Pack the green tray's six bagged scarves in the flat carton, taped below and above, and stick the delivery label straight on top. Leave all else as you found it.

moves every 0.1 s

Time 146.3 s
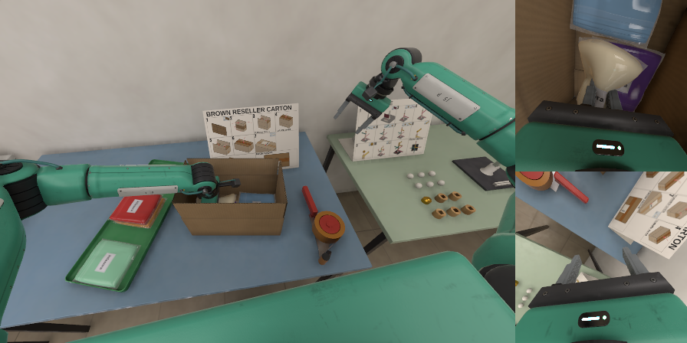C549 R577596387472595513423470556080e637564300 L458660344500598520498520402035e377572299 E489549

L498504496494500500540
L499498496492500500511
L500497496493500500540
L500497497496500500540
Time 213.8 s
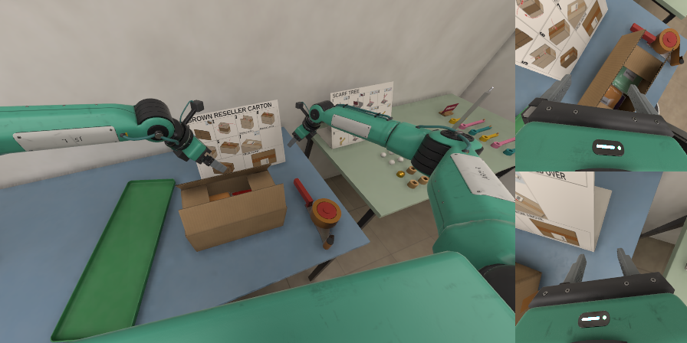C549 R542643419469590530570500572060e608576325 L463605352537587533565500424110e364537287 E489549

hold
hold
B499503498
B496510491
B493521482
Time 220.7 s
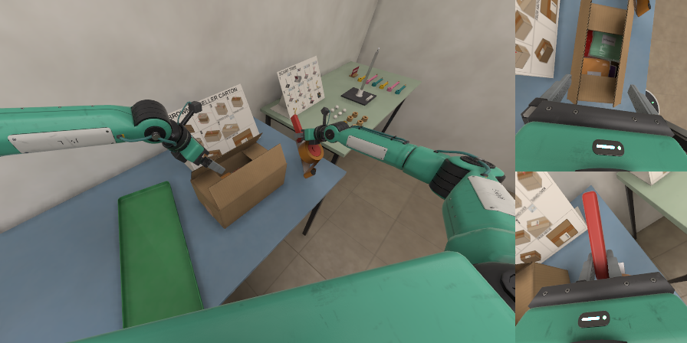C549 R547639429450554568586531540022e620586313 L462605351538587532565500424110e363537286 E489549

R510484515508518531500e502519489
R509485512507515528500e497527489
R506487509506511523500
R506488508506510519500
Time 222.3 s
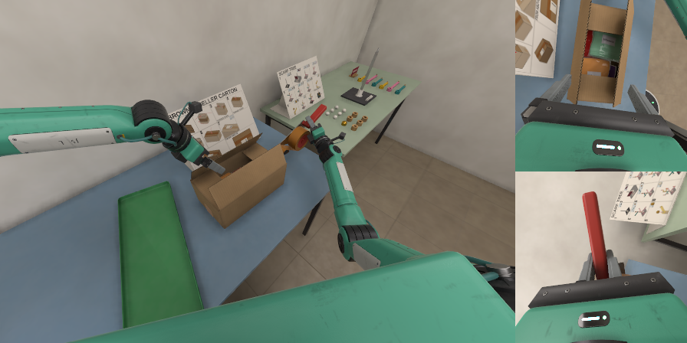C549 R559627442470480593537588531022e572637296 L462605351538587532565500424110e363537286 E489549

R499498499500500502500
R499498499
hold
hold
hold
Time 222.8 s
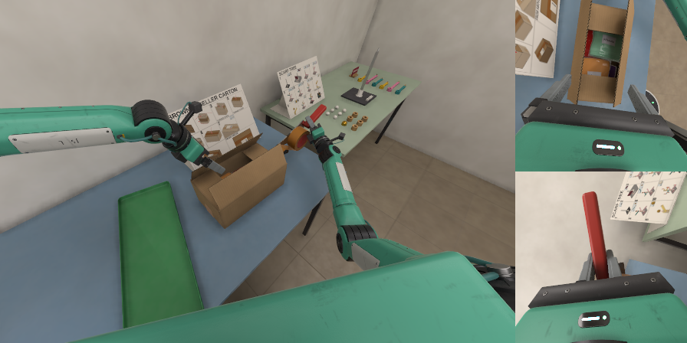C549 R559627442470480593536588531022e571638296 L462606351538587532565500424110e363537286 E489549

R501496498 L500499497
hold
hold
hold
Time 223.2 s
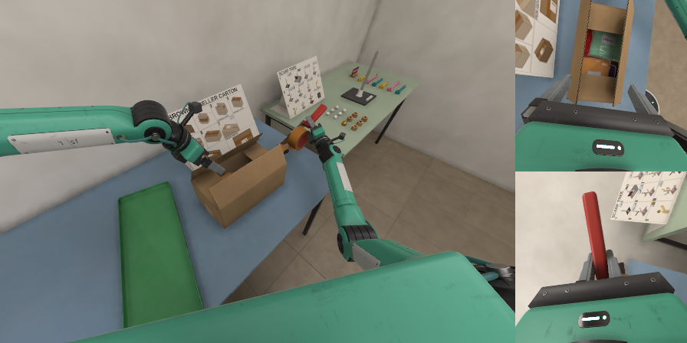C549 R559626441470480593536588531022e572638296 L462606351538587532565500424110e363537286 E489549

R494502495e499500499 L499518499
R489506492e496503496 L499536500500499500500
R487509490e491505494 L500538500
R487508490500499501500e490505494 L500530500501499500460
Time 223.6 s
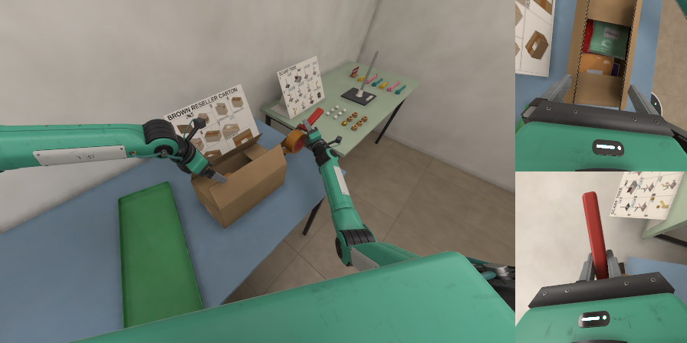C549 R555630438470480593536588531022e570639294 L462619351538587532565500424109e364543288 E489549

R488508489e490505494 L499527498501500500460
R489507490e490505495 L500528497500500500460
R493503494e493502498 L500530498499500500490
R497501498e497500501 L499530498499500500490
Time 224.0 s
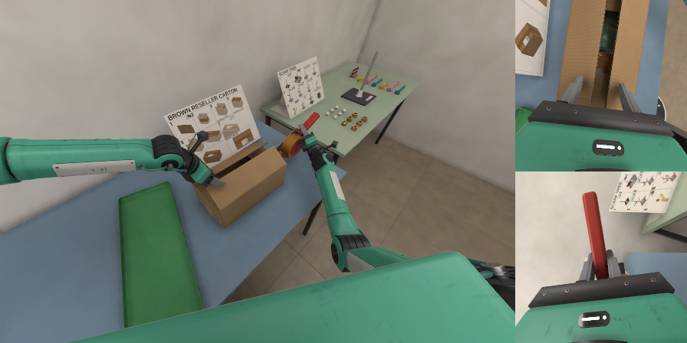C549 R551633436469479593535588531022e567642291 L462630352538586533565500424068e365549290 E489549

Re499499503 L499531498500500501479
R499499500 L499529498
R496497497 L500518498
R494497494499500500500 L500509498499500500500
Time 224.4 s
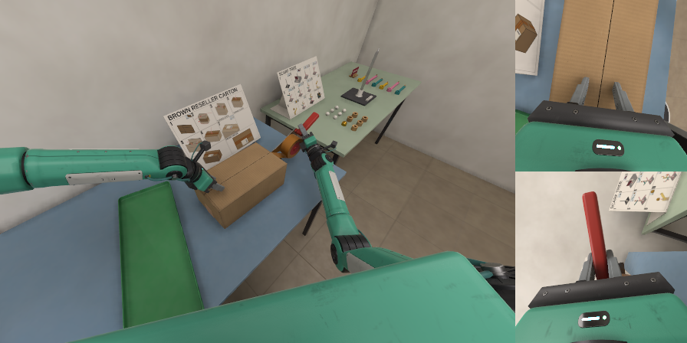C549 R550633435469480593536588531022e566642291 L462637352538586533565501424046e366554291 E489549

R493498493
R494498493
R495498495
R495499497
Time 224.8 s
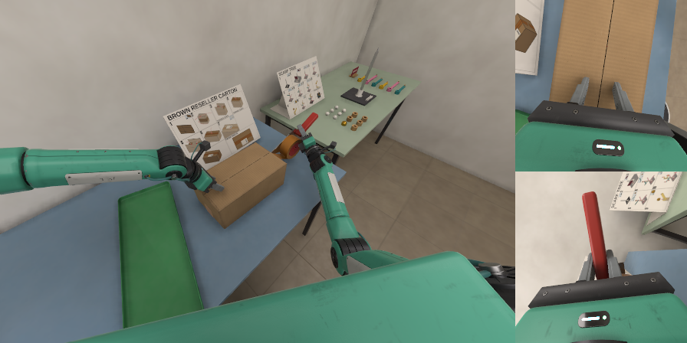C549 R548633434469479593537587532022e566643289 L461637351538587533565501424046e365554290 E489549

R495493497
R495486497
R496482497
R497482497498499503500
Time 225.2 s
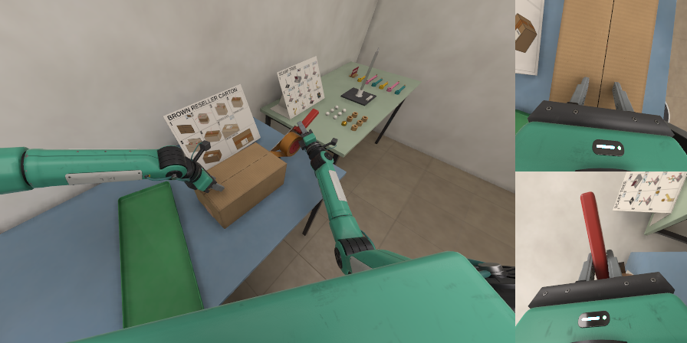C549 R548627433469479593538587532023e569643289 L461637351538586533565501424046e365554290 E489549

R497482497
R496481498499499502500 L500506498
R496477498501500499500
R497474498504500496500
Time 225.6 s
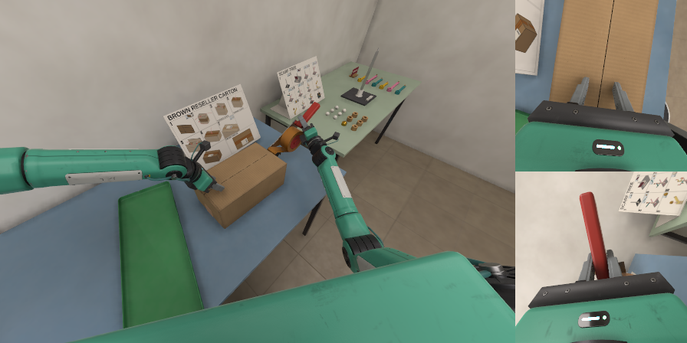C549 R547619433468478592540585534023e575641290 L461637352538586533565501424046e365554291 E489549

R498472498505500495500
R499471498506500493500
R497472496507500492500
R494475494507499493500
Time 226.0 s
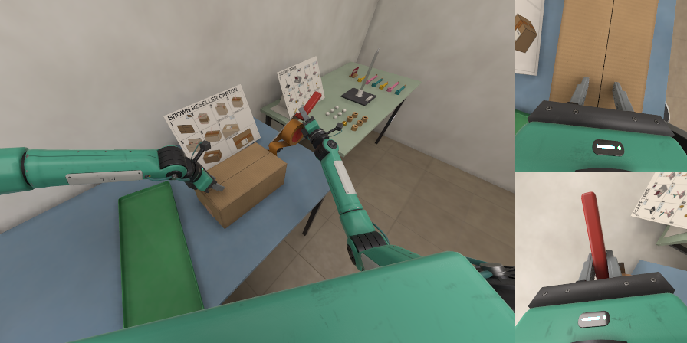C549 R546608432465473590549577542022e578640291 L462637352538586533565501424046e365554291 E489549

R495484495505500496500
R498493498502500499500
hold
hold
